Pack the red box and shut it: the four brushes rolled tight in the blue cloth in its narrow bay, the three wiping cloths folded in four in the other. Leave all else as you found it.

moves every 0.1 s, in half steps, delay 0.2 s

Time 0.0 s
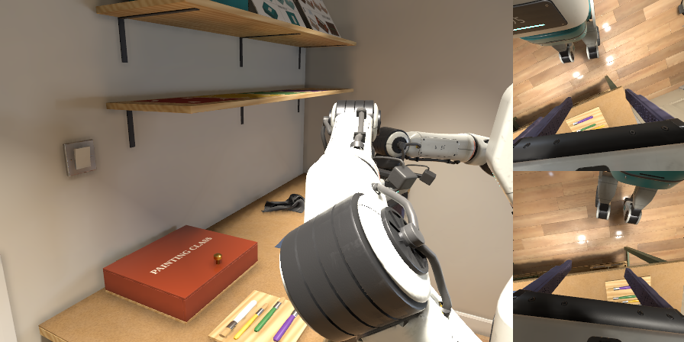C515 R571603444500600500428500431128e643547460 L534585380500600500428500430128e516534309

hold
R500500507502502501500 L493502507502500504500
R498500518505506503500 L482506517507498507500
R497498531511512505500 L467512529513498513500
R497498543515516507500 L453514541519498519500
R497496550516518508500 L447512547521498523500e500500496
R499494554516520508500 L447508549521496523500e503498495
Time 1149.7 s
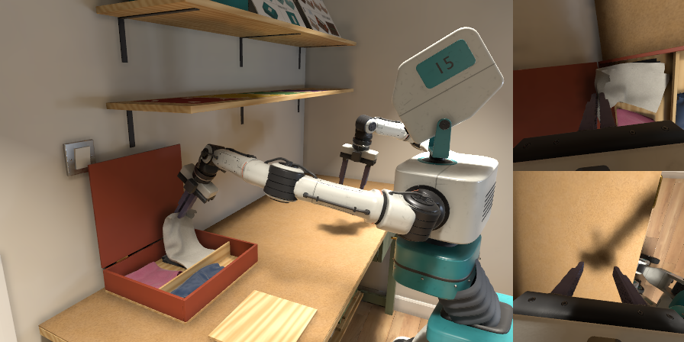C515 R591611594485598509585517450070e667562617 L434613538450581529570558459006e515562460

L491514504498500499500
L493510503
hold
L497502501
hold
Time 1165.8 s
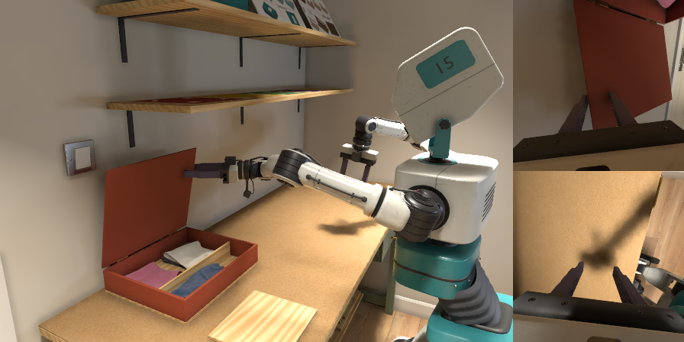C515 R591611594485599509585517450070e667562617 L440578551400500502498510401051e522558479

L504502498
hold
hold
R494498494501502503500 L503500499499502502500
R488496490500504507496 L506502499497506501504
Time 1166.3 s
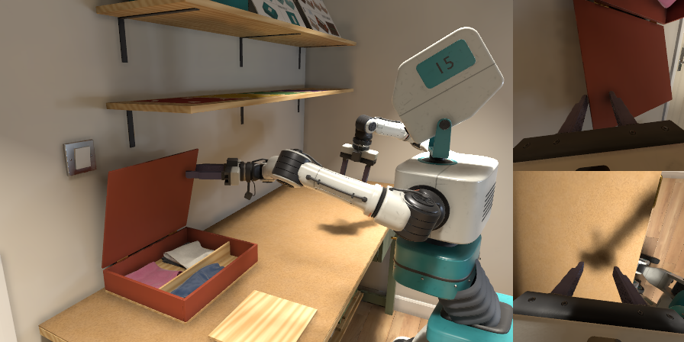C515 R591611594485598509585517450070e667562617 L441578551400498502498512401051e522558478

R482494484499506509500 L507502500496510500500
R477494481500510512496 L510500499494512498506
R473492478500510514500 L511502498493514500500
R473490478499510516496 L511504498493514500500
R473492478498510515500 L512504500494514498500
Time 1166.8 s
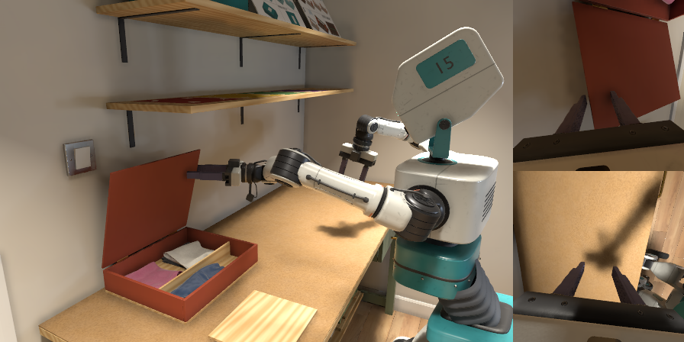C515 R586609590478597510580524445066e666561617 L443578550400498510490508401057e520557474

R473492478499510513496 L512502500494512498505
R474492477500510514500 L513502499493514500500
R473492478500510514500 L512502496494514501500
R475492479499510513496 L511504493496514500500e490508460
R473492478499510513500 L513504491497514498500e490510456
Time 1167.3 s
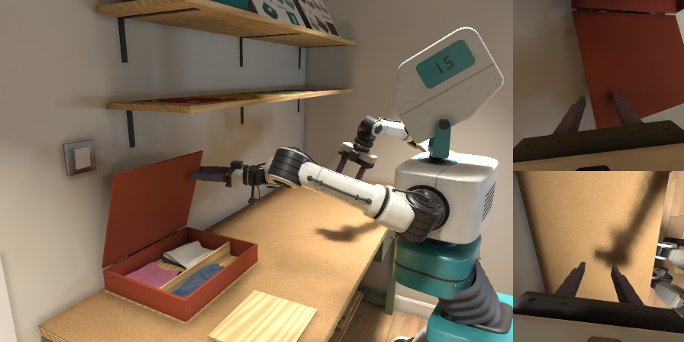C515 R579607584466593513570534438062e663560617 L447579550403499523477501403062e519555465

R474492477498508515496 L512504489498514496500
R476494475496506514500e492494497 L513502487499514497500
R474494477493504515496 L514502485499514497500
R474492477493504515500 L514504485499514497500
R474494477493504515496 L513504487499514497500
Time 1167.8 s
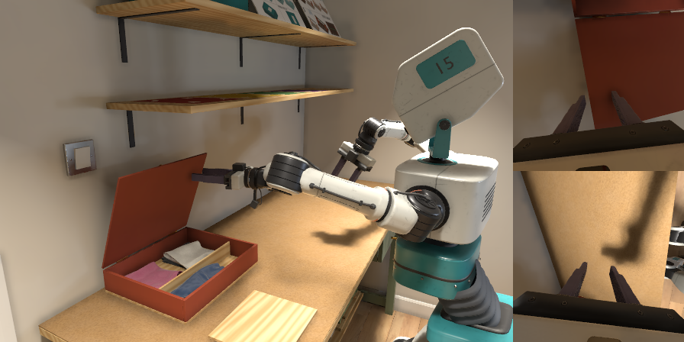C515 R572605578455588514560541432050e659559616 L450580547407502536464500407062e517555453

R474494474493504515500 L513504487499514497500
R474492474492504516496 L512504484498510496500
R476492475490504515500 L511504483498508496500
R474494477491504514496 L509502482
R474494477493504515500 L507504481500504500497
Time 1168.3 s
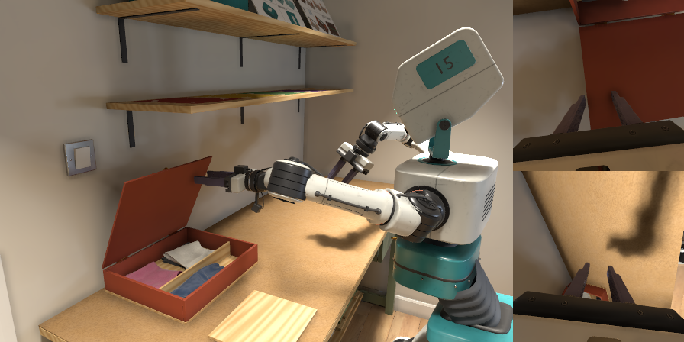C515 R565603571443582510551544426042e657560616 L454581543411505546454500411062e517556441

R474494477493504515496 L506504480499502497500
R474492474493504515500 L502504475499500497500
R474492474493504515496e485498498 L501504472499500497500e502514471
R474494474490504515500 L503504476e501518472
R474494477489504514496 L506506480498500499500
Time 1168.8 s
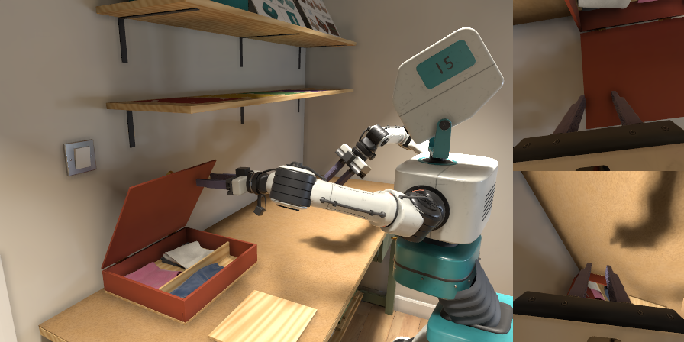C515 R558601565433574507542545421030e653561616 L456582538414508550450500413059e518557433

R473496478488504511500 L503506481498500499500
R472494477486502510496 L501506479499500497500
R473496476486502510500 L501506477499500497500
R473496478486504510496 L502506478499500497497
R473496478486502510500 L504506479
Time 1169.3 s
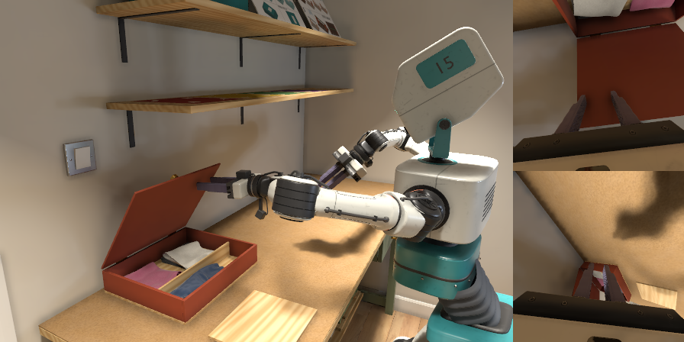C515 R550600558425567501534541415022e648563615 L458584532414510550450500413059e519561426

R473494478486502510496 L503506481498500499500
R474494477485502512500 L501506479
R474496477485502512496 L502506478499500497500
R474496477486502510500 L502506478
R473496478486504510497e480512494 L501506479498498499500
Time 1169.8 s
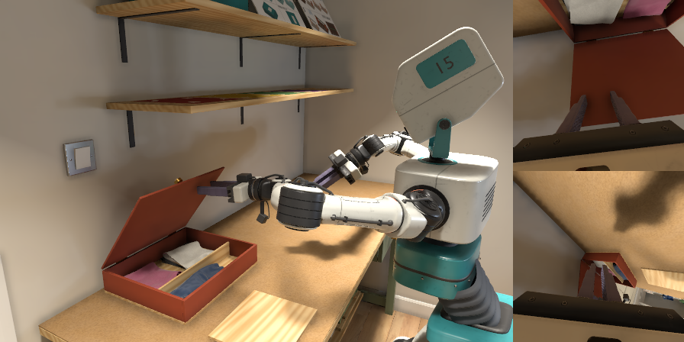C515 R543598552419558495528532410010e643567615 L459586526414511550450500414056e520563420

R472496477486504510500 L501508479498498499497
R472496477486502510497 L501508479
R473496478486502510500 L501506479499500497500
R473496478489502510500 L501506479
R472496480490502508500 L503506481498500499500e508518479
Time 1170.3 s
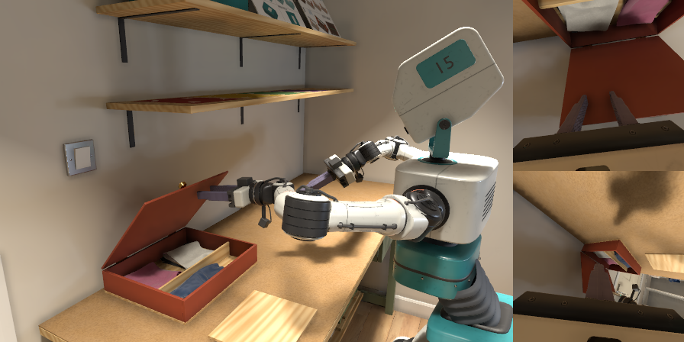C515 R535597546414550491523523405000e638572613 L459588521414513549450500413053e522565414

R472498485491502506500 L501508479498500499500e508524479
R471500486492500505500 L501508479499500497497
R470500488493500503500 L500508478499500497500
R470500488493500503500 L501508479499500497500
R470500488493500503500 L503508481498500496500
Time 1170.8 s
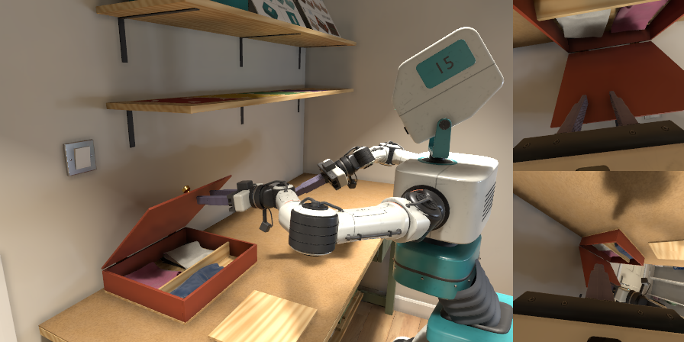C515 R527597542411543488521516403000e631577611 L460589515414516549450500413053e525570408

R471500486492500505500 L503508481
R471498486494500506500 L501508479499500497500
R470498488495500504500 L501508479498500496500
R470498488493500503500 L501508479
R468500487493498503500e483504489 L503508481499500497500
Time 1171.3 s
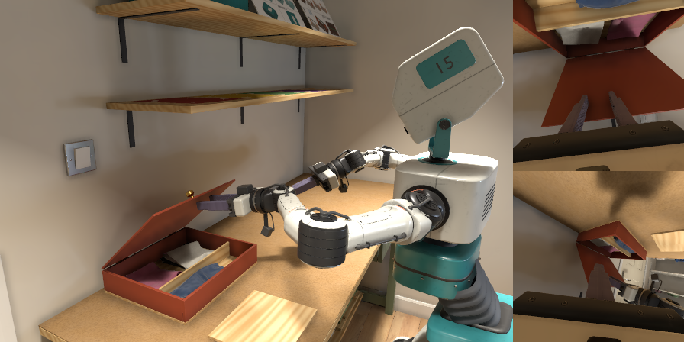C515 R519597538409540485520511403000e626581608 L460592509415519549450500413050e528573402

R468500487493500503500 L501510479
R470500488493500503500 L501508479499500497500
R471500486495500504500 L503510481498500496500
R470500488495500504500 L505512482
R470500488493500503500 L502512482498500499500
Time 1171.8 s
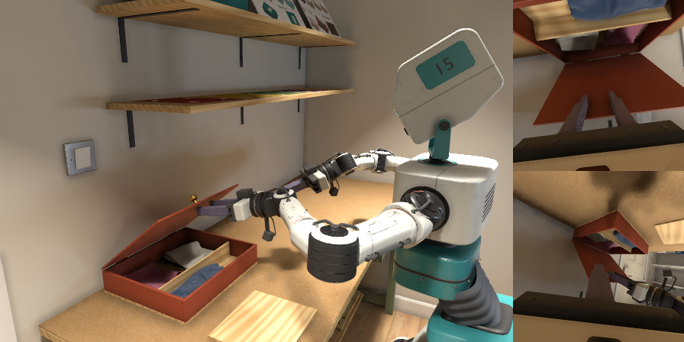C515 R511597535409537483521505402000e620583604 L461594504416522549450501413050e532577397

R471500489493500503500 L502512482498500496500
R476498489495500504500 L502508485
R483498494496500502500 L500504488
hold
R498500499 L499500497
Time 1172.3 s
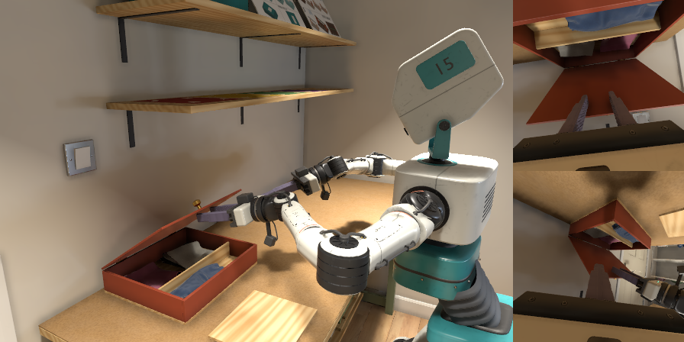C515 R503597532408533481520501402000e615586600 L462597499416525549450500414050e536580393

hold
L500500500
hold
R491504499
R481506497
R471510493
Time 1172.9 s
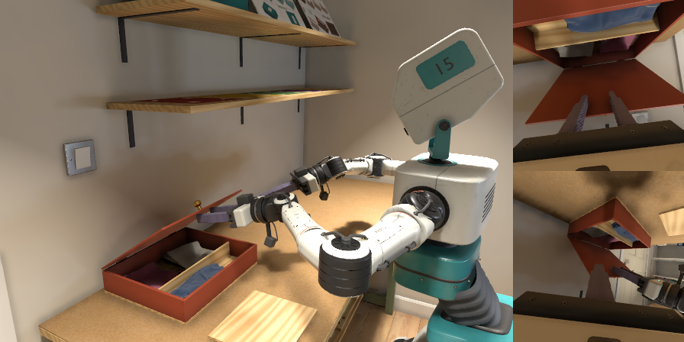C515 R502596531408533481521500402000e615587599 L462597498416525549450500414050e536581393

R463514491
R459516490
R458516492e477502473
R459514490499500502500e478498474
R460514491e478504472
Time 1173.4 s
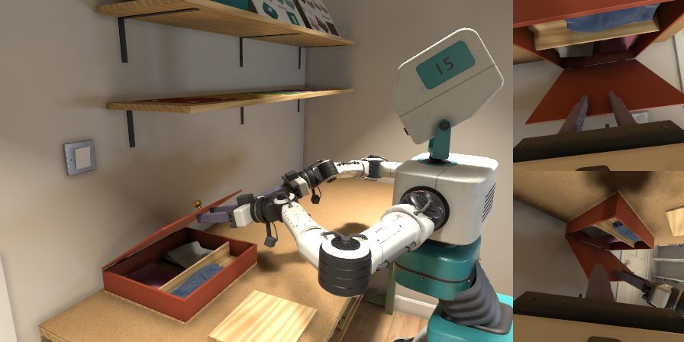C515 R494600529408533481521500402000e610588594 L462598498416525549450500413050e536581393

R459514493e479504473
R460514491
R468512491
R477506495 L500498500500500500500
R488502500
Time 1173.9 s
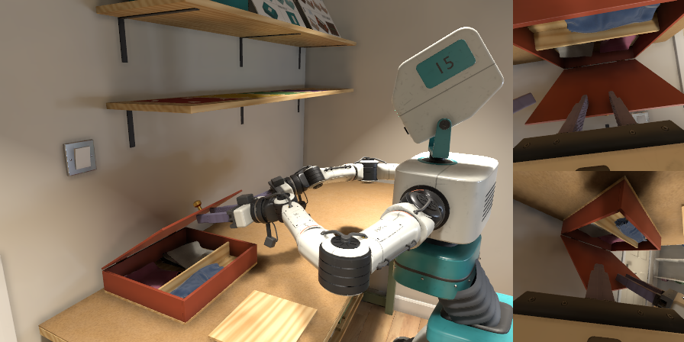C515 R483604527407532480521500402000e604588587 L462598498416525549450500413050e536580393

hold
hold
L501502498
L502504497498500499500
L503508495
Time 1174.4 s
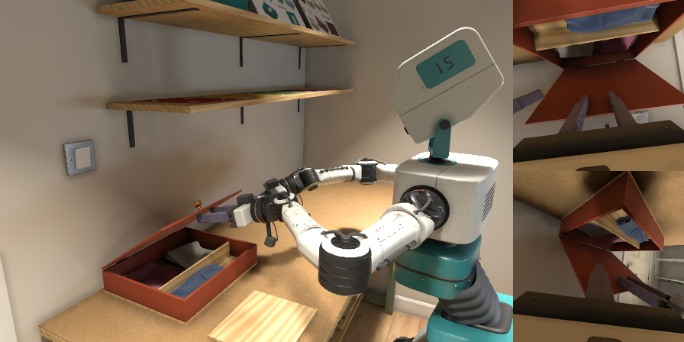C515 R479604526407532480521500402000e602589584 L462598498416525549450500413050e536580393

L504508493
L505512492499500497500
L505510492
L505510492
L505510492498500499500
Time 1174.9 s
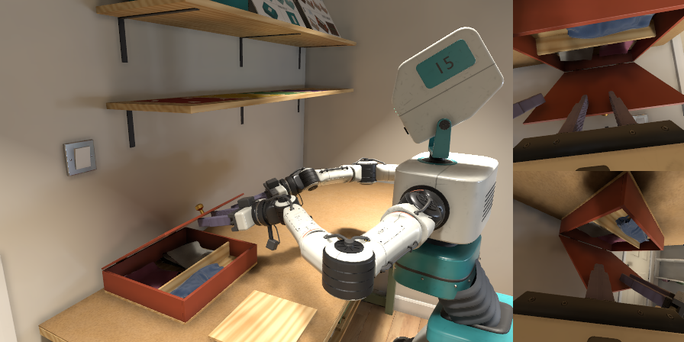C515 R479604527407532480521500402000e602589584 L463600497417527548450500413050e538581392

L506510494499500497500
L506510494499500497500
L506512494498500496500
L506512494
R500500500 L506512494
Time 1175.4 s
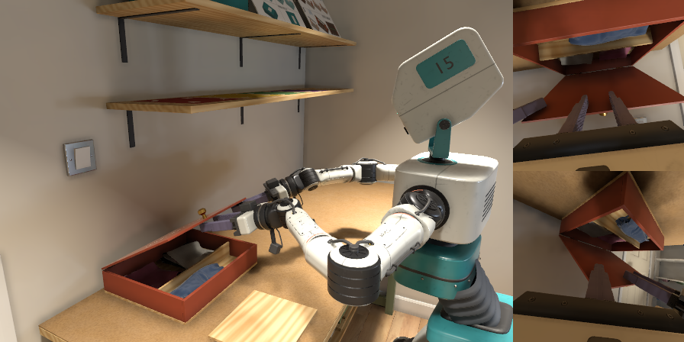C515 R479605527407532480521500402000e602589584 L464603495417529548450500413050e540583390

L505508496498500499500
L501504498
hold
hold
hold
L508498495498500496500
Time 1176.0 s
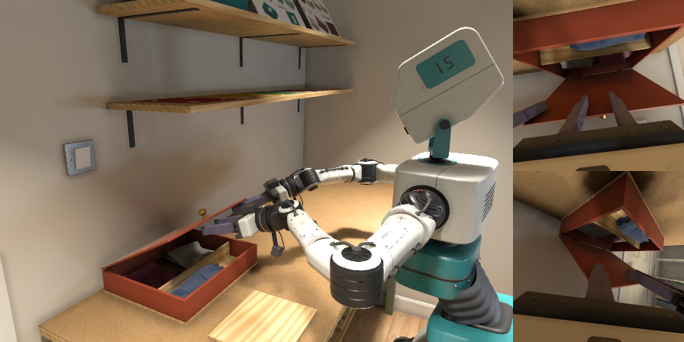C515 R480605526407532480521500402000e602589584 L465605494418531548450500413050e541584389

L515496491495500492500
L523492486496500488500
L529490485494500484500
L530486483491500485500
L526484486489500484500
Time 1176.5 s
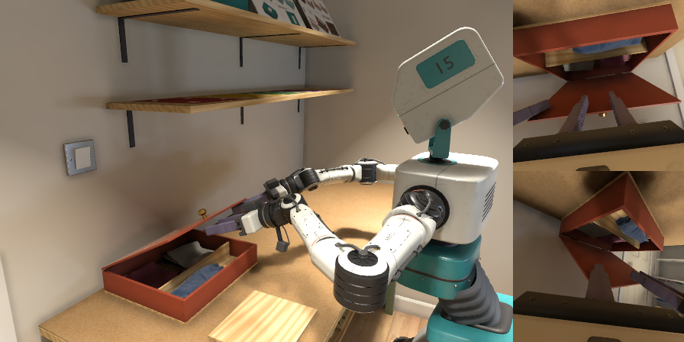C515 R480605526407532480521500402000e602589584 L469604491420538547450501413050e542584388

L518478490488500481500
L508472495490500479500
L504470498488500478500
L504470498488500478500
L498470503488500481500
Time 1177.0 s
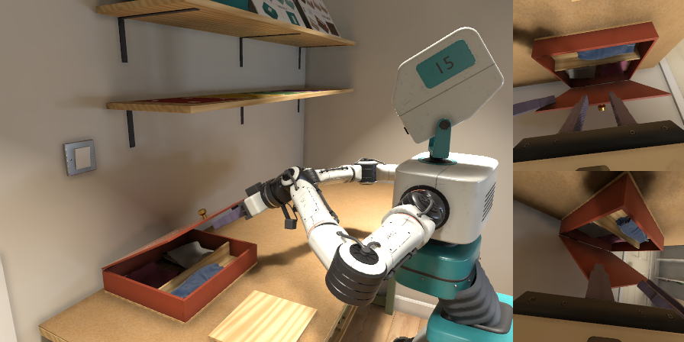C515 R480605526407532480521500402000e602589584 L474598488428556542450501413050e540582389

L487474509488500481500
L482476510488500481500
L481476512490500482500e475454536
L481480512491500485500e478454538
L478486512491500485500e480458539
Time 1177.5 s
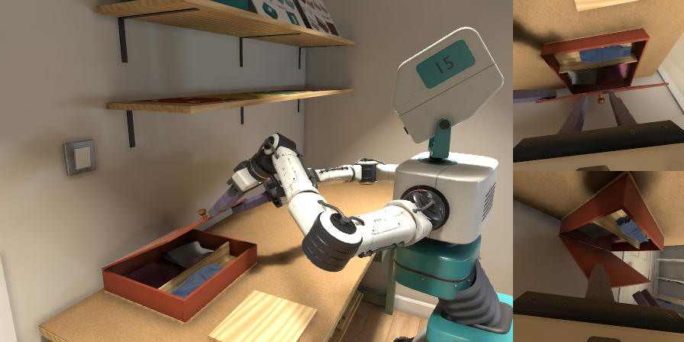C515 R480605526407532480521500402000e602589584 L472590490441572535450500414050e532572398

L474498514492500486500
L472506518493500489500
L473512516494500491500
L474516514495500492500
L475522513
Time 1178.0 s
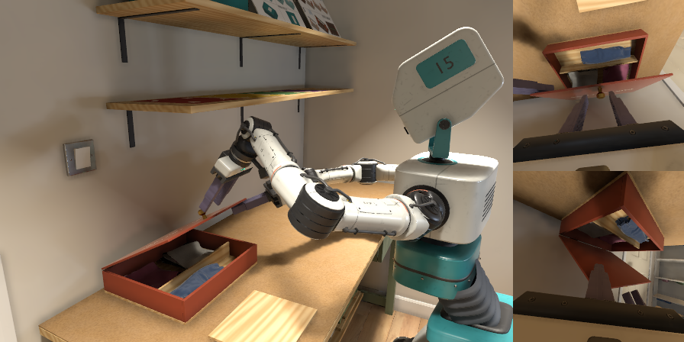C515 R480605526407532480521500402000e602589584 L465589494451582529449500414050e526561409

L479528510
L486526508
L491518506
L496508502
hold
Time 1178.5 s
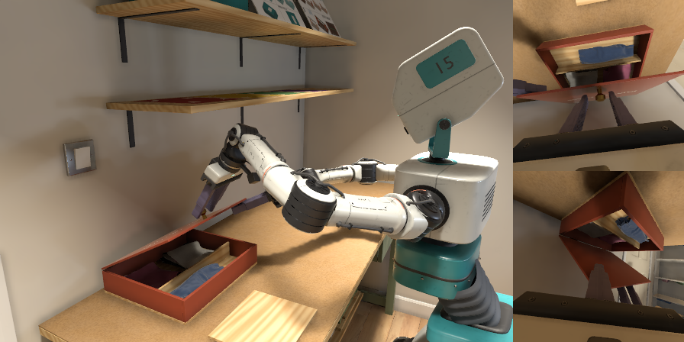C515 R480605526407532480521500402000e602589584 L460595497453584528449500414050e524561414

L500500500
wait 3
L498500499500500500494
L498500496
L498500496
L498500496
L499500497500498500494
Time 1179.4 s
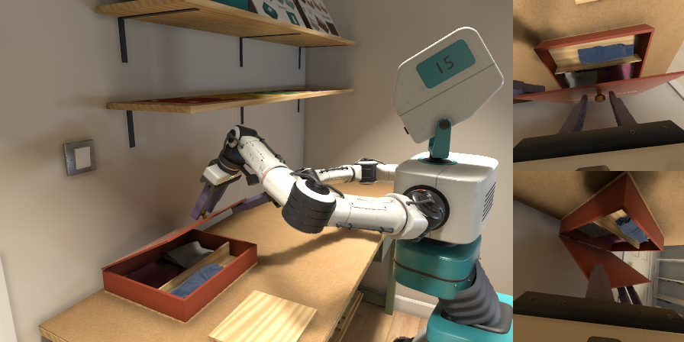C515 R480605526407532480521500402000e602589584 L459596497453584528449500414050e524561414

hold
L500500500500500500494
hold
L500500500500500500494
hold
